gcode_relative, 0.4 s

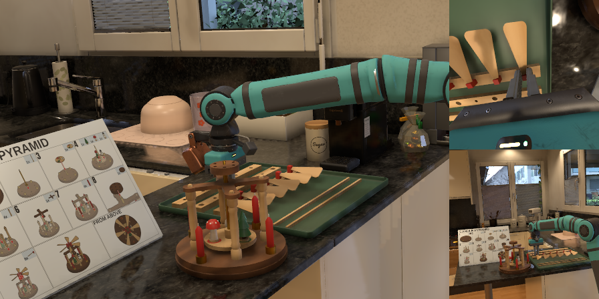R 775 89 954, 0 0 -100, 14 99 0, 11. Camera 111 1480 1469, 42 -87 -25, -91 -41 -8

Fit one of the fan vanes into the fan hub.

G91 G1 X0.1 Y0.4 Z43.4 A0.0 B0.0 C0.0 S8.8
